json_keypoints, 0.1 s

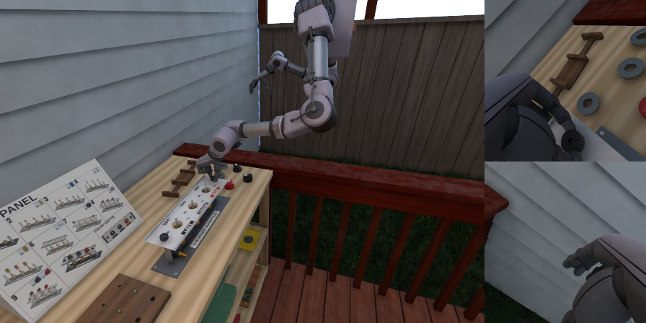R 399 -329 286, 0 0 -100, 100 0 0, 96, tips 15 -12 123, 26 105 124, 5 106 125, -16 106 122, -40 102 103. L 363 431 129, -1 1 -100, -94 35 1, 10, tips 14 -28 124, 22 -63 125, 5 -44 63, -12 -42 57, -27 -39 52. Base. Camera -87 1185 686, 33 -80 -49, -93 -36 -4
{"right": {"points": [400.0, -329.7, 405.5, 341.4, -329.7, 285.8, 457.4, -329.3, 285.2], "thumb": [15.0, -12.1, 123.1], "index": [25.9, 105.4, 124.4], "middle": [5.0, 106.3, 125.3], "ring": [-16.1, 106.2, 121.7], "little": [-39.7, 102.0, 103.2]}, "left": {"points": [363.8, 429.4, 249.1, 348.4, 436.3, 129.4, 376.8, 425.7, 128.9], "thumb": [14.4, -28.0, 124.3], "index": [21.8, -62.6, 125.2], "middle": [5.0, -44.1, 63.5], "ring": [-11.6, -41.5, 56.7], "little": [-27.4, -38.7, 52.0]}, "base": [0.0, 0.0, 0.000]}

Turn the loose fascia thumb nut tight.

{"right": {"points": [400.0, -330.0, 405.7, 341.4, -330.1, 286.0, 457.4, -329.8, 285.4], "thumb": [15.0, -12.0, 123.1]}, "left": {"points": [365.5, 429.3, 249.1, 357.2, 436.8, 129.2, 370.6, 421.9, 129.0], "thumb": [15.4, -39.2, 121.1], "index": [21.0, -52.2, 122.0], "middle": [5.0, -44.8, 62.3], "ring": [-11.6, -42.2, 56.1], "little": [-27.3, -39.3, 50.8]}, "base": [0.0, 0.2, 0.000]}
